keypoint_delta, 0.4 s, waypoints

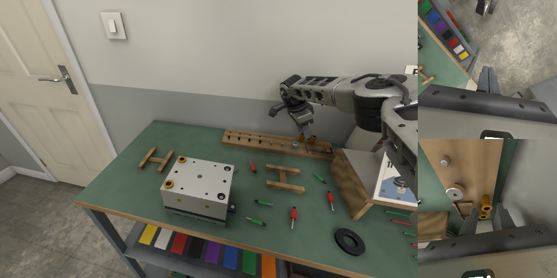R 375 379 559, 48 88 1, -2 0 100, 42. L -347 220 96, 0 100 0, -85 0 -53, 0. Base. Head -21 36. Camera 444, 0 59 80, 100 0 0

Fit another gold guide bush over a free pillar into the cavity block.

R500501501499500500499500500 L500500500495500497504500502 B500500500
